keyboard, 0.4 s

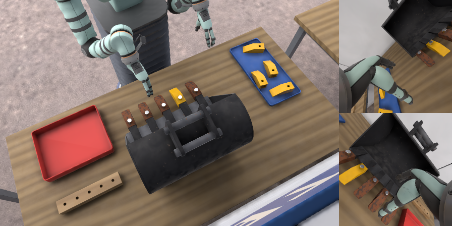R -136 840 541, 0 100 0, 50 1 -86, 81, tips 13 -10 103, 18 89 104, 3 89 105. L 106 811 748, 0 100 0, -50 0 86, 81, tips 13 10 103, 18 -89 104, 3 -90 105. Base. Camera 1051, -4 90 44, 100 4 0

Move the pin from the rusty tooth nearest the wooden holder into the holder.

R> a1 s1 L> a1 s1 B 76 -24 -3.5
